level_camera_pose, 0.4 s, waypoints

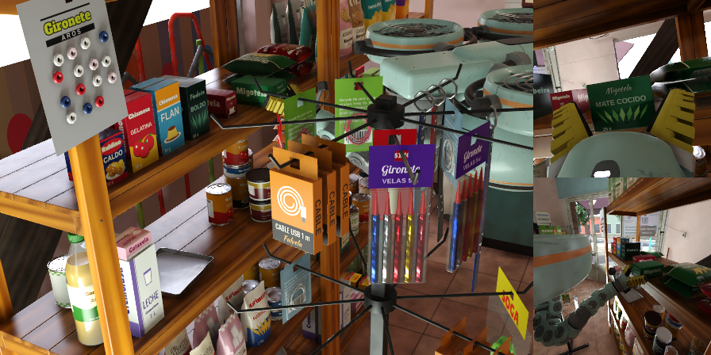R 3 486 1649, -79 -44 43, 47 2 88, 87. Camera 898, -2 40 91, 100 5 0
R501622662421456543547502588087

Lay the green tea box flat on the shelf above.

R500620663413486547547502588087
